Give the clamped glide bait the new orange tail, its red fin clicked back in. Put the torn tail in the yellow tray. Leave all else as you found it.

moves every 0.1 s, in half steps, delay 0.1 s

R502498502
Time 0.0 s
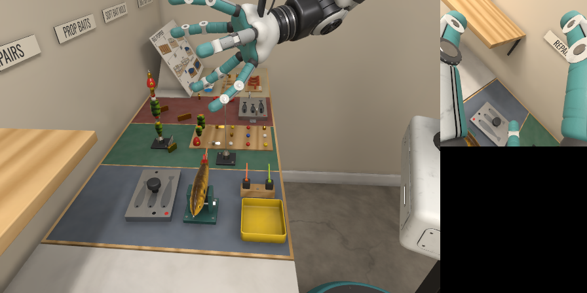C534 R493535368409521465474535590158t500410647i585472647m553573647r447573647l415472647e619459349

B496502500
B485508500
B471514500
B461519500
B456522500
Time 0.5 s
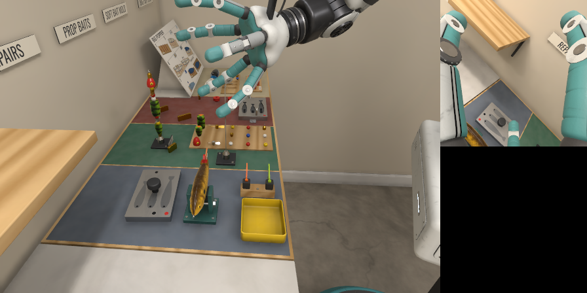C534 R498535361409521465474535590158t500410647i585472647m553573647r447573647l415472647e624459343

B459521500
B467517500
B480510500
hold
hold
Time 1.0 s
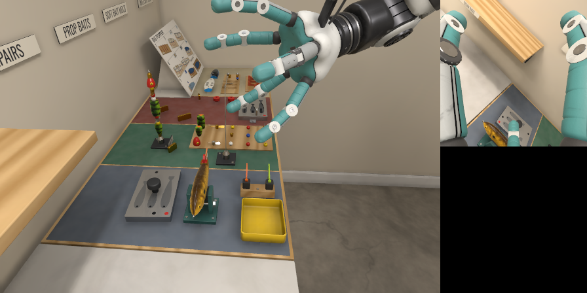C534 R510534343409521465474535590158t500410647i585472647m553573647r447573647l415472647e635459326

hold
hold
hold
hold
hold
